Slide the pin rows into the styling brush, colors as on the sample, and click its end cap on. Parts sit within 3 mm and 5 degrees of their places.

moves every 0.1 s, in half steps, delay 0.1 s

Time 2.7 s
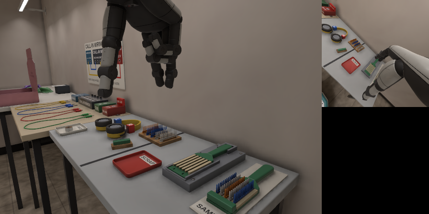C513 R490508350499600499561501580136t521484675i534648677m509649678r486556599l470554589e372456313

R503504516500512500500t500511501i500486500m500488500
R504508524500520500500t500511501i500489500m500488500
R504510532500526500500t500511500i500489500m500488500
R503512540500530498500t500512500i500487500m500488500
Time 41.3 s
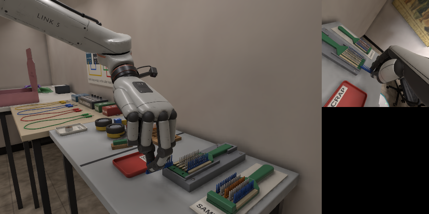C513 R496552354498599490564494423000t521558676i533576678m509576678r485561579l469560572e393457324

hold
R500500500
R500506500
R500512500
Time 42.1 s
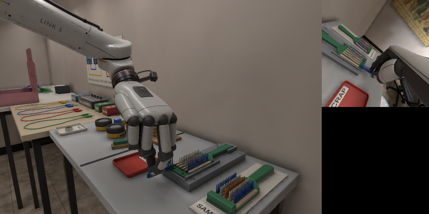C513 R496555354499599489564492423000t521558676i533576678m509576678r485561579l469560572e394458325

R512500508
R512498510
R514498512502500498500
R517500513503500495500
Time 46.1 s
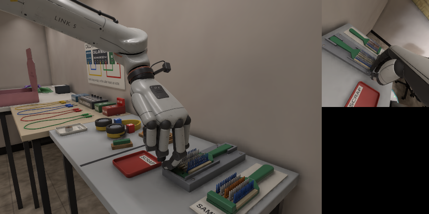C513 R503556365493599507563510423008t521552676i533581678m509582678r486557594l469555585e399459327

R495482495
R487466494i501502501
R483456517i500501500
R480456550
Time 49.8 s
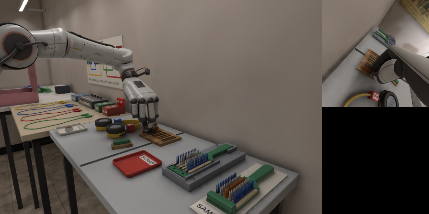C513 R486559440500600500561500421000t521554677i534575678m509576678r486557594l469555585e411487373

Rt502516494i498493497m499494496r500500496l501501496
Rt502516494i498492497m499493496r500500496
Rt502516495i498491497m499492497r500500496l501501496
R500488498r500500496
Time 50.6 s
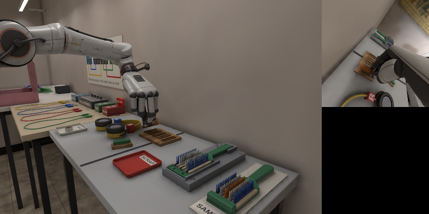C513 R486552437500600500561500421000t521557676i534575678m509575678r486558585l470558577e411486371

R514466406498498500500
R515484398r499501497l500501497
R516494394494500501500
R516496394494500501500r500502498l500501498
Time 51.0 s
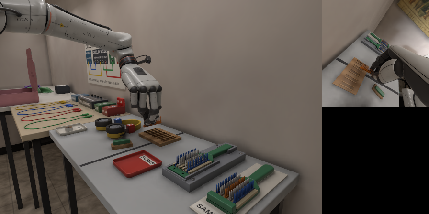C513 R490546416500600499562499422000t521557676i534575678m509575678r486559581l469559574e407472357

R514498396494500501500
R514500396494500501500
R516500394492498499500
R514498396492498499500
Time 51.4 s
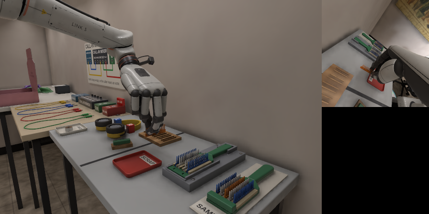C513 R493547393499600496563498422000t521557676i534575678m509575678r486560580l469560572e403464343

R514498396
R516498394494500501500
R516500394492500501500
R513506402492500499500
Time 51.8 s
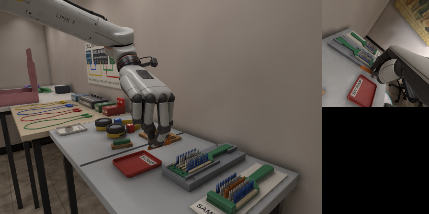C513 R497546370498600492564495423000t521557676i534575678m509575678r486560580l469560572e398460331

R512518408
R511524425
R506524454
R502516479
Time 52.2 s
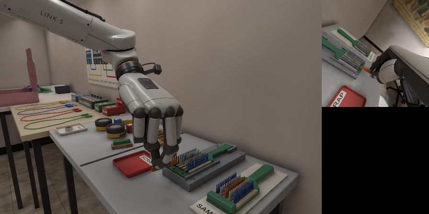C513 R499551352498599490564494423000t521557676i534575678m509575678r486560580l469560572e394458324

R501508492
hold
R500498500
hold
hold
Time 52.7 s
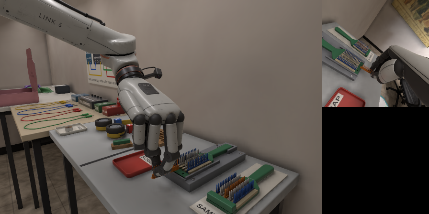C513 R499552350498599489564493423000t521557676i534575678m509575678r486560580l469560572e394457324

hold
R498500502
hold
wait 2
R498504498500504500500
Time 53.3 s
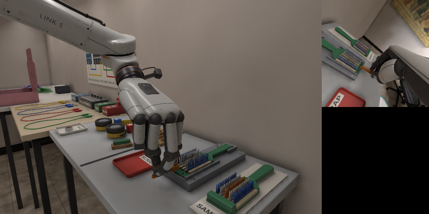C513 R499553350498599489564493423000t521557676i534575678m509575678r486560580l469560572e394458324

R498510500500506500500
R500512500
R502510502500502500500
R503504504
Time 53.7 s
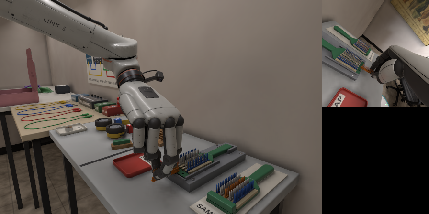C513 R499555351498599489562493422000t521557676i534575678m509575678r486560580l469560572e395458325

R505500505
R509500506
R514500510
R516500511502500498500
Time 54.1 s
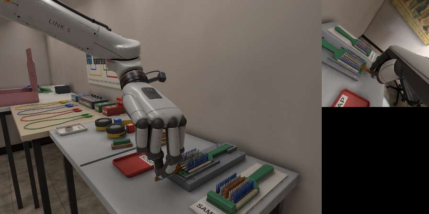C513 R501555352498599489561493421000t521557676i534575678m509576678r486560580l469560572e397458326

R517498513503500495500
R519500517503500495500
R524500520503500495500
R521500517503500495500
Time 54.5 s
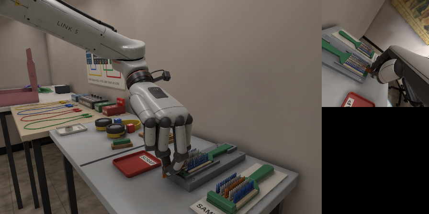C513 R506555356501600491561493421000t521557676i534575678m509575678r486560580l469560572e400459328

R514500510t501511496i499494498m500494497r500501499
R505498505t500504499i500498499m500498499r500501500
Rt500499500i500501500m500501500r500499500
R500500500t500499500i500502500m500502500r500499500
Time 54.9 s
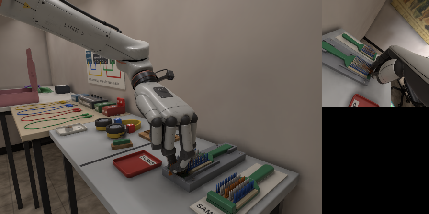C513 R508555358502600492561492421000t521556676i534575678m509576678r486561580l469560572e402460330

Rt500499500i500502500m500502500
Rt500498500i500503500m500503500
Rt500497500i500505500m500503500
hold
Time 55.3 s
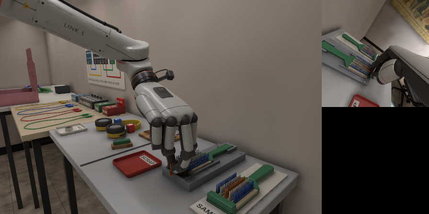C513 R508556358502600492561492421003t521554676i534577678m509579678r486560580l469560572e402460330

Rt500499500i500504501
Rt500501500i500504501
R498498498
R493498493
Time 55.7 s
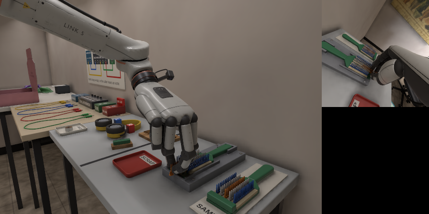C513 R508555358502600492561492421007t521552676i533580678m509580678r486560580l469560572e402460330

R485500486
R474500478i500501500m500501500r500499502l501498503
R465498472t501499500i500500499r500498509l500498505
R465498474504500501500i500499499l501497508
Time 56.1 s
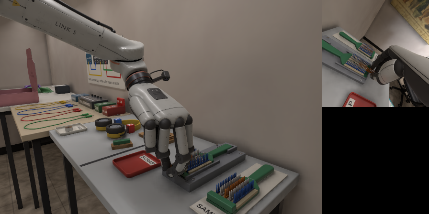C513 R504556355502600492561492421008t521553676i533583679m509581678r486559581l469559574e399459328

R468498479507498505500i500499500r500499505
R474498490514496510500r500500503l500500504
R480496502521496513500r500500503l500500502
R493496507518498509500l500500502
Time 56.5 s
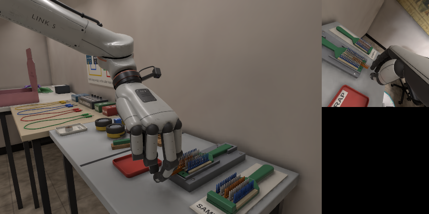C513 R498556352498600501563502422008t521552676i533582678m509581678r486557589l469557581e392457322

R504496511511498506500r500500503l501500502
R515498518r500500503l501500502
R524498520
R524500522l500499501
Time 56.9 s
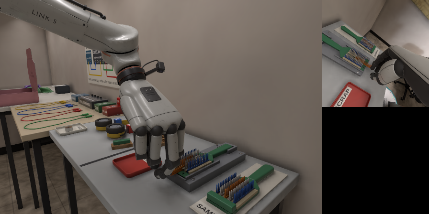C513 R499555356493599508563510423008t521552676i533582678m509581678r486557593l470557583e393457322

R524500520l500499501
R522500519
R519498513
R512498510
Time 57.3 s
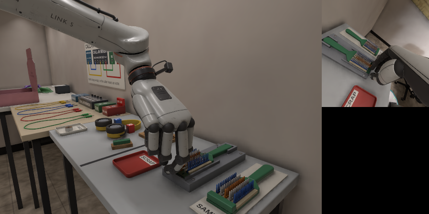C513 R504555360493599507563510423008t521552676i533582678m509581678r486557593l470556584e398459325

R507498505
hold
R502498502
Ri501501500
hold
R500496500
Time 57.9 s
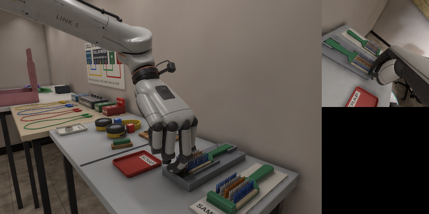C513 R506555361493599507563510423008t521552676i533581678m509581678r486557593l470556584e400459327

R495486495
R488474492i501501500
R483458497
R481450507
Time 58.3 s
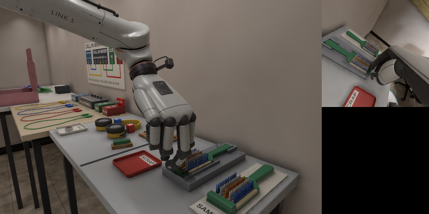C513 R504552360493599508563510423008t521552676i534582678m509581678r486557593l470556584e398459325

R482460513
R485476517i500499500
R490490512
hold
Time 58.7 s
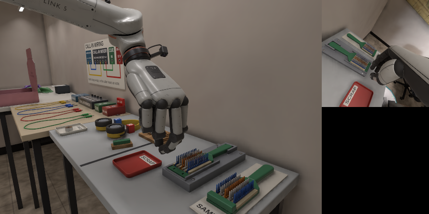C513 R501544363494600508563510423008t521552676i534582678m509581678r486557593l470556584e395458324

hold
hold
Rt500497501i500504501m500500499
Rt499484503i499520504m499490489
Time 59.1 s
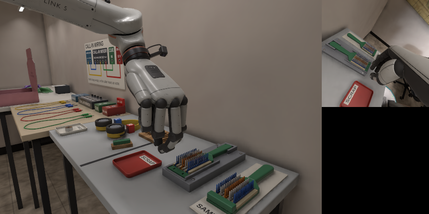C513 R501544363494600508563510423008t521552676i534581678m509581678r486557593l470556584e395458324

Rt499460504i497542504m498477465
Rt500448501i493551500m499480443
Rt501450496i489546495m500493444
Rt501468494i492528494m502501466
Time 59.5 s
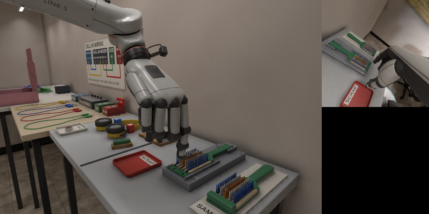C513 R501544363494600508563510423065t521507680i530629681m507558630r486557593l470556584e395458324

Ri494513496
Rm501501495
hold
R496498503t500509502i500497501
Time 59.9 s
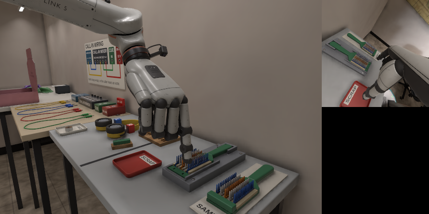C513 R501544363494600508563510423099t521485675i522649676m509561607r486557593l470556584e395458324

R487500517t500515502i500492502
R474500535t500517502i500489502
R459500556502498500500t500512500i500487501
R452500563502494500500t500510500i500488500
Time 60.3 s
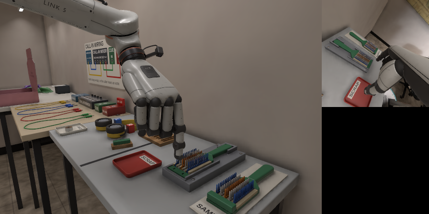C513 R497545369494600508563510423078t522501677i522639678m509562606r486557593l470556584e394458325

R463500545506482497500t500510500i500489500
R478500526510470496500t500512500i500489500
R485498517511464496500t500510500i500489500
R483498519511464494500t500509500i500489500
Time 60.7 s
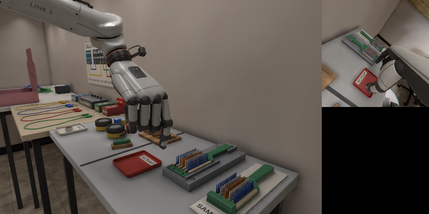C513 R490545379495599511575511435058t522513677i522624678m509562606r486557593l470556584e390457323

R481498522511466494500t500497500i500501500
R480498524511464494500t500503500i500496500m500500498r500500499l501500499
R478498526511464494500t500500499m500500499r499500500l501500500
R478496526511466494500t500503500i500496500m500500501
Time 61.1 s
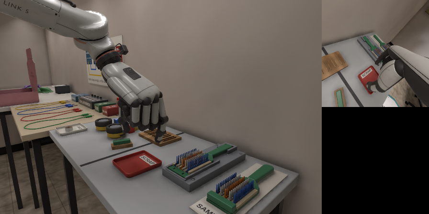C513 R486545384495598517590512459052t522517677i522618678m509562605r486557593l470556584e382456316

R478496526511466492500t500503500i500496500m500500501r500500501
R478498526511464492500t500506500i500494500m500500499r500500499l500500499
R479498528511464494500t500502500i500498500m500500499r500500501l500500501
R481498528513464494500t500505499i500495499r500500499l500500499
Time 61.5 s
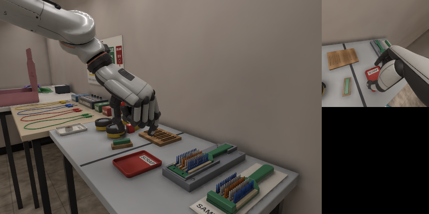C513 R481545391494597522598509485043t522522677i522611678m509562605r486557593l470556584e376455311

R482498525513466494500t500499500i500501500m500500501r500500501l500500501
R482498524511466494500
R481500522511466496500
R483502519511464496500
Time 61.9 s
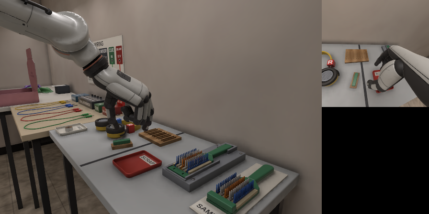C513 R476545398491596527599506513043t522522677i522611678m509562605r486557594l469555585e372456308

R487504519511466494500
R484510525511470494500
R473526541508484497500
R464542551
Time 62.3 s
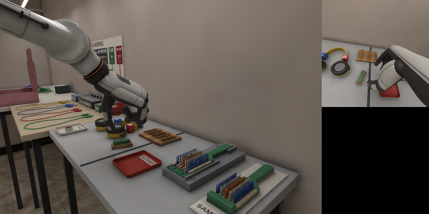C513 R472547403488594531593500536044t522522677i522611678m509562605r486557594l469556585e371456308

R467542544
R481528528
R492514512
hold
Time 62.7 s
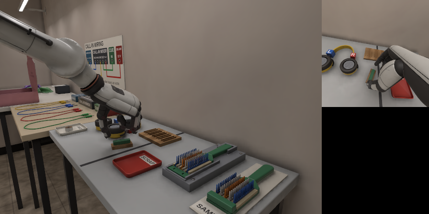C513 R466555412488594532593500536044t522522677i522612678m509562605r486557594l469556585e375456310

hold
hold
hold
R500512498
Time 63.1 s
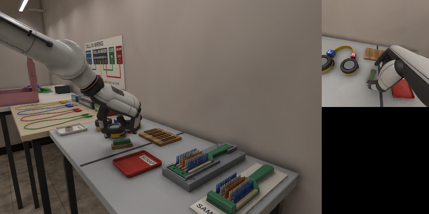C513 R466555412488594532593500536044t522522677i522612678m509562605r486557594l469556585e375456310

R500524498
R500528498
R500524498
R502514498
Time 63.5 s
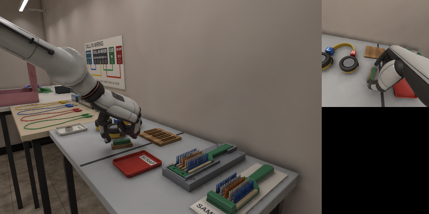C513 R466560412487594532593500536044t522522677i522612678m509562605r486557594l469556585e376455311

hold
R500498498
Rt500504500i500497500
Rt500506500i500495500
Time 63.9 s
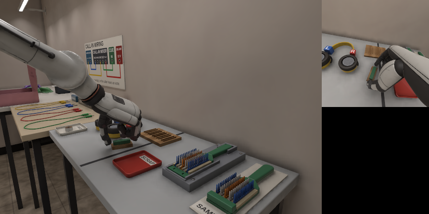C513 R466561411488594532593500536044t522522677i522611678m509562605r486557594l469556585e377455312

Ri500494500
Rt500505500i500494500
Rt499504500i499494500
Rt499504500i499494500
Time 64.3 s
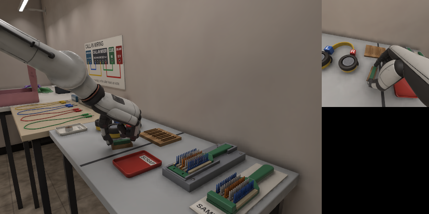C513 R466561411488594532593500536035t522528677i522605678m509562605r486557594l469556585e377455312

Rt500505499i500494499r500500499l501500499
Rt501516497i502484496m500500496r500500496l501500497
Rt502526494i503474493m500499495l501501496
Rt503529493i504472493r500500496
Rt503530493i504472493m500500495r500500496l501501496
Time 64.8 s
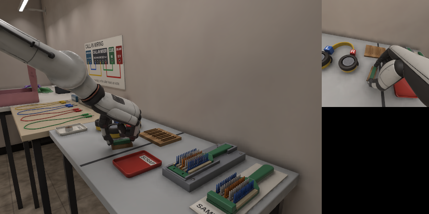C513 R466561411488594532593500536032t521529677i521602678m509562602r486557591l470556582e377455312

Rm500500495r500500496
Rr500501496l501501497
Rm500500496r500501496l500501497
Rm500500496r500501496l500501497
